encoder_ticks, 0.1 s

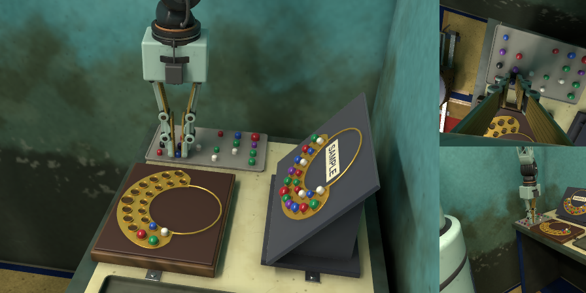R joints -32 61 96 0 23 -67, 726 429 32, 0 0 -100, 99 14 0, 14. Torso joints 228. Camera 933 -467 639, -11 83 -55, 99 15 3
1689,2740,3139,2052,2312,1290,14,228

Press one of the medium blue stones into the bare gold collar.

1689,2739,3139,2052,2312,1290,0,228
